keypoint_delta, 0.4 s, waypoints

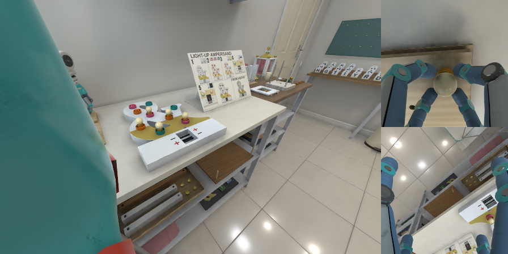R 186 -65 120, 0 100 0, -62 0 78, 126, tips 0 -73 123, 72 0 123, 0 72 123, -72 0 123. L -502 279 541, 0 100 1, 22 0 98, 32, tips 0 23 122, 22 0 122, 0 -22 122, -22 0 122. Base. Head 52 34. Camera 318, 0 56 83, 100 0 0

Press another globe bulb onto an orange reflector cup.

R500500501 L500501501501500507498501494t500502501i504500502m500495502r496500502 E499499
